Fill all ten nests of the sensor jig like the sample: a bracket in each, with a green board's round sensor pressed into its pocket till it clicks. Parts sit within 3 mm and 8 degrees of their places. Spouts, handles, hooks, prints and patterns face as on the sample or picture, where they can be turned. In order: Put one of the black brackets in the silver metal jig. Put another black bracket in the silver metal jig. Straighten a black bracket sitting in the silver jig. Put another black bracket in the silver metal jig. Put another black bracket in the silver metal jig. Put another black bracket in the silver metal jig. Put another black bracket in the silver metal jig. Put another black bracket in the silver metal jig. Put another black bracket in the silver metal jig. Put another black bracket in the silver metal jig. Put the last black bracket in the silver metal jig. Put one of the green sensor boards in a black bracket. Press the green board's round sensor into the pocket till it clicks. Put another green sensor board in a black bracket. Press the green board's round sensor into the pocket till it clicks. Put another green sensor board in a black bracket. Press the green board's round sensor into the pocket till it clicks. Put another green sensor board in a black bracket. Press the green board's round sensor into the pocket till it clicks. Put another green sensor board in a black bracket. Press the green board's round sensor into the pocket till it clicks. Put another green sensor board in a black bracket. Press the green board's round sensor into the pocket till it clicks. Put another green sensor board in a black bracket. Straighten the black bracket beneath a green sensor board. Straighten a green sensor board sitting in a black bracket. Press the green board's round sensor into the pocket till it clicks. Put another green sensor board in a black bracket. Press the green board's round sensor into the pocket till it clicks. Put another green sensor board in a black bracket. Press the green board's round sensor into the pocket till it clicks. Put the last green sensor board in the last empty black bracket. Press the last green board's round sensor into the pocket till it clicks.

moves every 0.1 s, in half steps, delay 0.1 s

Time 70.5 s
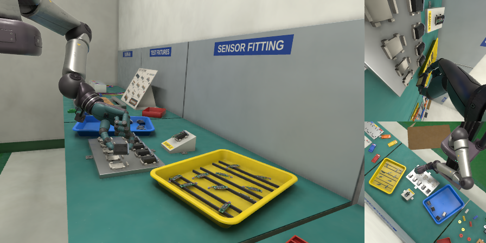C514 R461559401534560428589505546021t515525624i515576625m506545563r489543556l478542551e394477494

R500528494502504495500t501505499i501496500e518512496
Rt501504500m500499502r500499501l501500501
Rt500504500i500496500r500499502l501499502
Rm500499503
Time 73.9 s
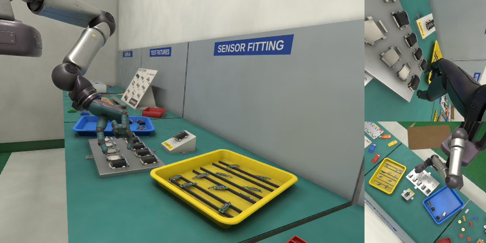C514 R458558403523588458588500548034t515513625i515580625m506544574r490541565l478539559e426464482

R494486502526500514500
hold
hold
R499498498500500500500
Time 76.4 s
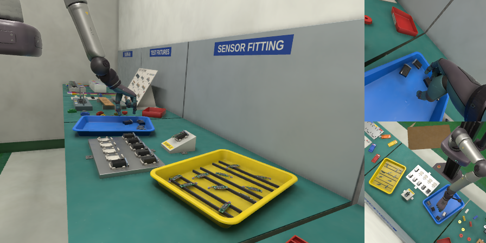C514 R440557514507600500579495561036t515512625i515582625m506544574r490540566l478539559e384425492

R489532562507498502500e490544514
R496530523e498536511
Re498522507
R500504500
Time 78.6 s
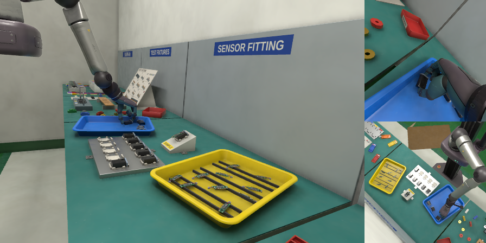C514 R438570526505600504578494562024t515519625i515573626m506544574r490540566l478539559e382440497

Rt501506499i501494499m500500499r500500499l501500499
Rt501510498i501490498m500500497r500500497l501500497
Rt501512498i501489498
Rt501512498i501488498m500500497r500500497l501500497
Rm500500497r500500497l501500498
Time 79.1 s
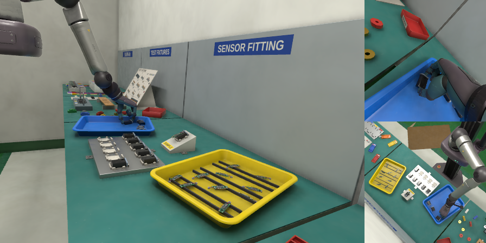C514 R438570526505600504578494562023t515520624i515571625m506544571r490540563l479539556e382440497

Rm500500497l500500498
Rm500500497r500500497l500500498
hold
Rm500500497r500501497l500501498
R499488498
R499472498m500500497r500501498l500501498
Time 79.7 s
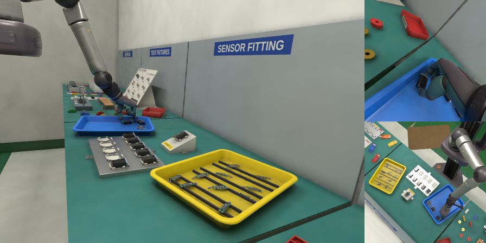C514 R438570526505600504578494562023t515520624i515571626m506544567r490540559l479540553e382440497

R501444487
R504418464
R509416426501504502500m500501498r500501499l500501499
R515440386499506503500
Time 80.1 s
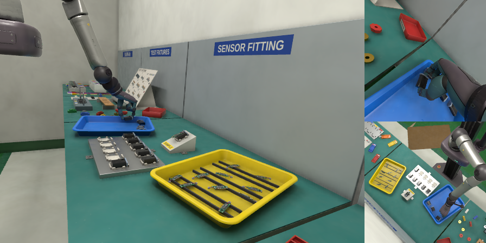C514 R439561523506600504578493562023t515520624i515571626m506544564r490541557l478541552e384428493

R520470354499508503500e559458476
R524490340499508503500r499502499e570482481
R522496336499508503500e578498482
R524498335499508503500e587508481
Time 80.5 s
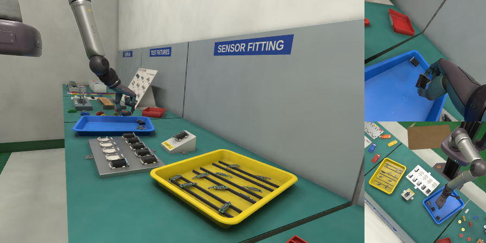C514 R442555503505600503580494559023t515520624i515571626m506545562r490542556l478542551e391422490

R523500333497508503500e592516479
R524500335499508503500e597528475
R522500336499508503500e602534471
R522500336499510503500e606544463
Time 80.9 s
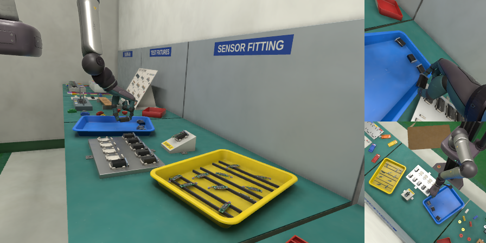C514 R446555475503600502583496556023t515520624i515571626m506545562r490543556l478542551e407425487

R522498336499510503500e609550455
R523500333499510503500e614556445
R523498333499508503500e615562432
R523500333497508503500e610564423
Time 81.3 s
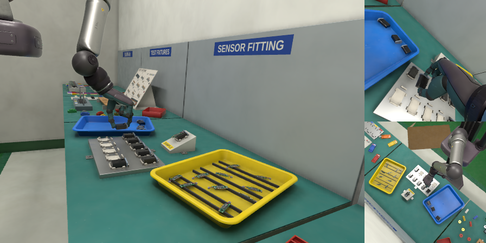C514 R451555444502600501586498550023t515520624i515571626m506545562r490543556l478542551e430435476

R523506342499508503500e604568417
R520522354499508503500
R515536386
R508548429498504501500
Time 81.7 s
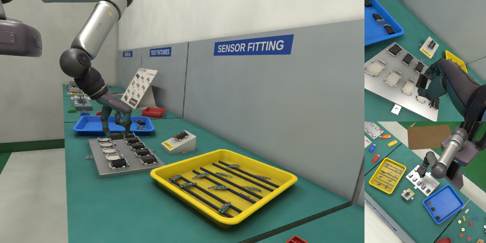C514 R454556420500600500588500547023t515520624i515571626m506545562r490543556l478542551e444444465

R503542469
R499526492
R499510498
hold
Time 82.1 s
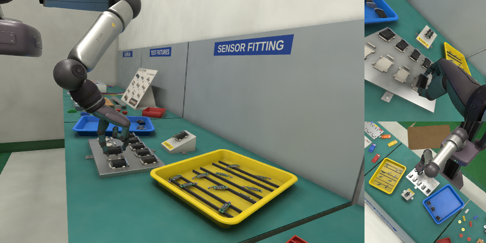C514 R455563411500600500589500545023t515520624i515571626m506545562r490543556l478542551e450454458

hold
R499506498500502500500
R499514498
R499518498
R499516498500502500500t500509498i501491498
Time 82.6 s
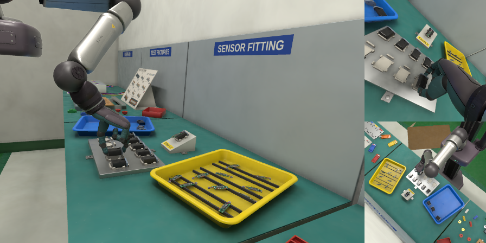C514 R455565411500600499590500545023t515520624i515571626m506545562r490543556l478542551e450454458

R499510498t500503500i500497500
Rt500499500i500501500
Rt500497500i500503500
Rt500496500i500505500
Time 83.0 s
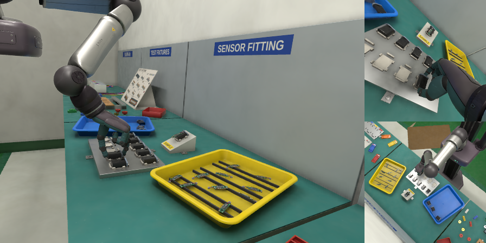C514 R455567411500600499590500544025t515519624i515572626m506545562r490543556l478542551e450456457

hold
Rt500499500i500504500m500499503r500498502l500499502
Ri500502500m500499506r500499504l500499503
R497496499r501497504l501497504
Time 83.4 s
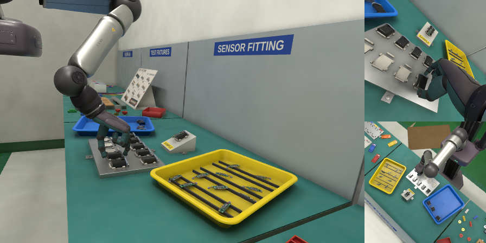C514 R455567411500600499590500544030t515515624i515577626m506545563r490542556l478541551e450456457

R497480499m500500506r500499506l501499505
R499462503m500500506r500500504e492468512
R501444525502504499500r500500504l500500503e476442532
R502440557502508499500t500501500i500498500m500500503r500500503l500500503
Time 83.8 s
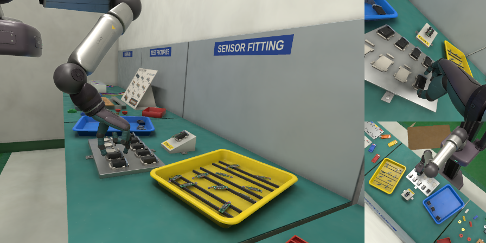C514 R455564411500600499590500544030t515516624i515578626m506544571r490540563l478539557e450454458

R505454600503514501500t500506499i500494499m500500501r500500502l501500501
R507476634504518500500t500501500i500499500m500500501l501500501
R509492657504520500500t500501500r500500501e398412581
R509498663504520500500i500502500e391424575
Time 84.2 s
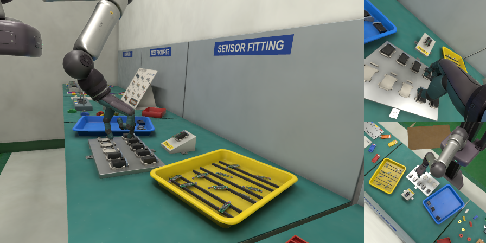C514 R457556429500600501593500536026t515518624i515575625m506544574r490541566l479539559e436436471

R508498666504522500500e386432568
R509498663504522500500e390444556
R509498663504522500500e389458552
R511500662503522501500
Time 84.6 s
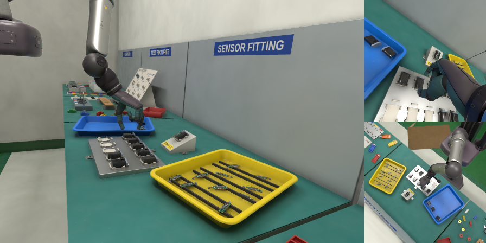C514 R458556454500600503597499526027t515518624i515576625m506544574r490540566l479539559e422427480

R509500657503520503500
R507502645503520503500
R503514606504514500500
R503526565
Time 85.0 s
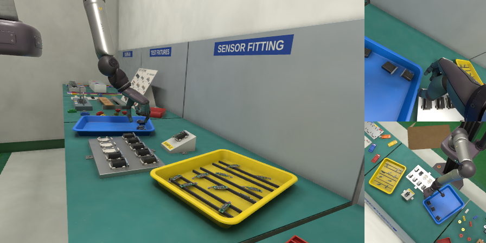C514 R460557481499600505599500513027t515518624i515576625m506544574r490540566l479539559e405424487

R501526525502504499500
hold
R499504498
R499500498500500500500
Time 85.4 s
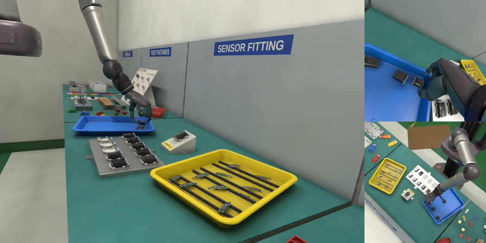C514 R461560490499600507600500509027t515518624i515576625m506544574r490540566l479539559e400429491

hold
R499498498
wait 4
R500498496
hold
hold
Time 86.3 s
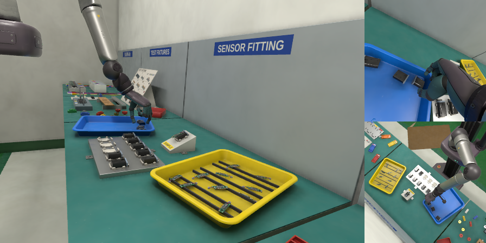C514 R461560490499600506600500509027t515518624i515576625m506544574r490540566l479539559e399429491

R499498498
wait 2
R502512499
R502526499
R502538499
